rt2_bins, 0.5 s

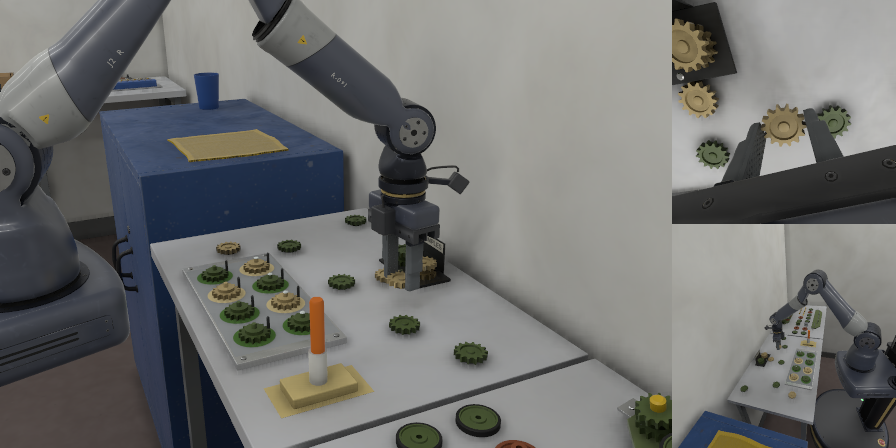R 522 -228 855, 0 0 -100, -15 -99 0, 42. Base. Camera -113 -849 1275, 59 72 -36, 77 -64 -1

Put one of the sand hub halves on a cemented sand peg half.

0 62 182 141 128 128 142 180 128 128 128
